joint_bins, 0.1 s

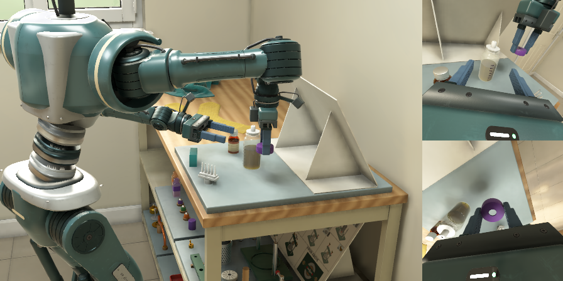R joints 103 53 -118 104 -87 72 -88, 448 -271 132, -1 -1 -100, -69 -72 2, 47. L joints 39 26 -74 96 11 -3 -145, 468 -102 117, 45 -88 -13, -89 -46 2, 80. Torso joints 426. Base. Camera -643 -1168 692, 65 67 -36, 72 -70 1

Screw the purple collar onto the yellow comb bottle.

130 121 131 123 133 131 98 99 127 122 131 124 126 124 127 185 128 128 128 128
